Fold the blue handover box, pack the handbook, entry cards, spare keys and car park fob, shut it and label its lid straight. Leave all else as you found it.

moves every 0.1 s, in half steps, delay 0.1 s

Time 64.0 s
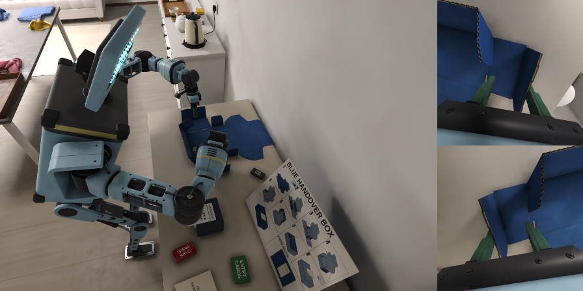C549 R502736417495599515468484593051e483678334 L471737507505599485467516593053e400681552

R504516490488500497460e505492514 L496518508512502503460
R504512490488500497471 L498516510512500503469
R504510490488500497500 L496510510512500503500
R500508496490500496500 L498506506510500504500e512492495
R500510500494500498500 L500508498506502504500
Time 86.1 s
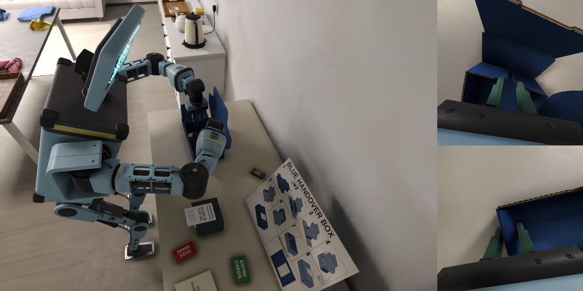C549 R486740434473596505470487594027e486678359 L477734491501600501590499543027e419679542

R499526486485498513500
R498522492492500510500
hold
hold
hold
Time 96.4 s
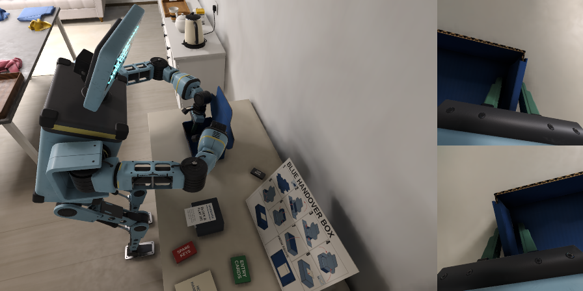C549 R487748432469595490468500595032e485680365 L468749488469594490468500595033e423683537

R496502496 L492504500
R496500498 L494500500
R498498500 L494498500
L496500500
R500502498498500506500
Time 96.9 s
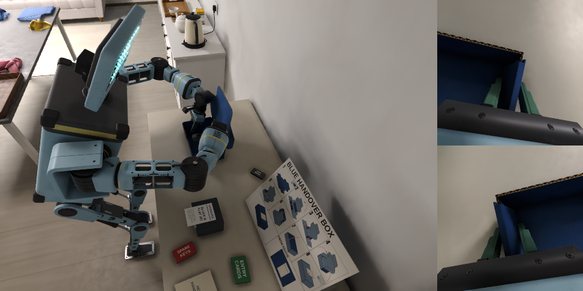C549 R487746432467594488468500595032e485680366 L467747488466593489468499595033e424683537

hold
R500504500
R500504500
R498502498 L498502502
R498500498500500502497 L496500504498500502497
hold
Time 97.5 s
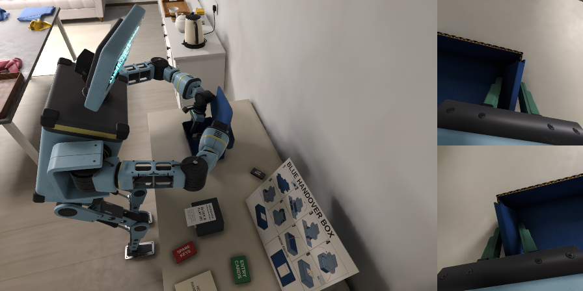C549 R487746432465593488467501595032e485680366 L467747488465593489468500595032e424683537

R500502498 L498500502500498502497
R500502498500502502497
L498502500498500500497
R500502498500500500497 L498502500498500500500
L498502502500500500497
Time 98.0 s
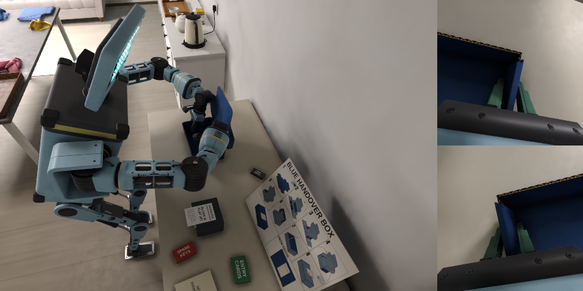C549 R487746432465593488468500595023e485680366 L467747488465593488468500595024e424683537

R500502498500500502497
L500502502500500502497
R500502498500500500497
L498502500500500500497
R502502500500500502497
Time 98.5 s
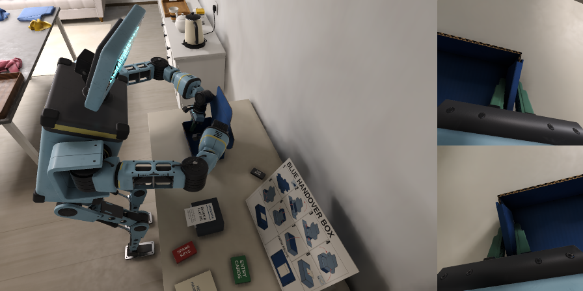C549 R487746432465593488467500595018e485680366 L467747488465593488468500595016e424683537

L498500502500500502497
R500502498500502500497 L500500502
R500502498 L500502502500500502497
R500502498498500500497
L498502502498500500497
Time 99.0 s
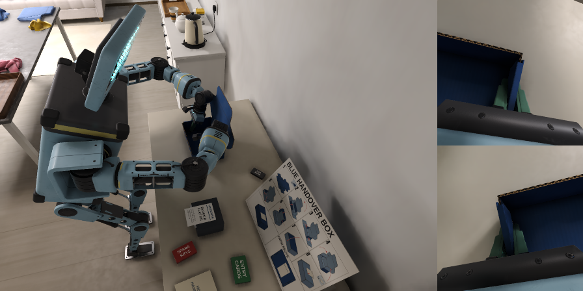C549 R487746432465593489468500595010e485680365 L467747488465593488468499595012e424683537

R502502496500500502497
R502502496
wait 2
R502504496 L498504504
R502506496 L498506504
R502512496 L498512504
R502518496 L498518504500498500496
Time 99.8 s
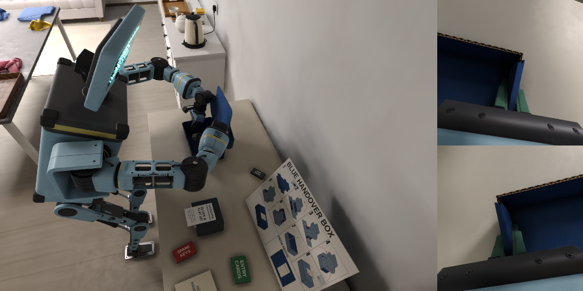C549 R487746432465593489468500595009e485680366 L467747488465593488468500595010e424683537

R502526496 L498526504500498502508
R502532494 L498532504
R502536494 L498534504498500502500
R502536496498500502500 L498532502
L496530502
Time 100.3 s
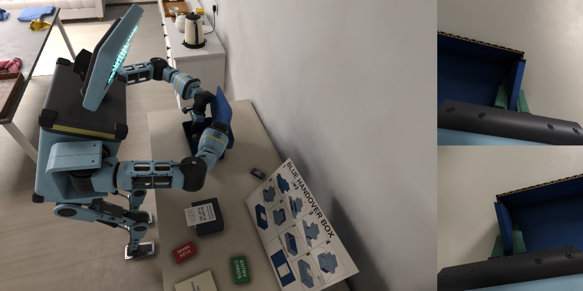C549 R487747432466593489468500595009e484681366 L467748488467594490468499595010e424684537

hold
hold
R500532494
R500532494498500504503 L494528502496498508510
L494528502496498508503
